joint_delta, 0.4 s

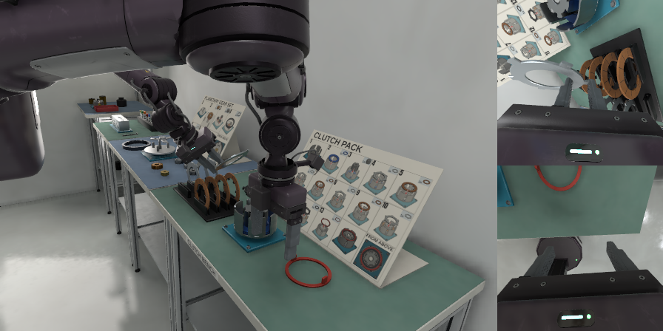R joints 104 50 -116 103 -74 5 -41, 476 -252 162, 0 0 -100, 4 -100 0, 88. L joints 97 46 -117 113 -41 -40 19, 569 146 169, 67 -7 -74, -59 56 -59, 26. Torso joints 863. Base. Camera 141 -664 495, 52 78 -33, 84 -54 3

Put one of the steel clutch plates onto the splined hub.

R500501500502500499501500 L517254443340450550245475 B500500500
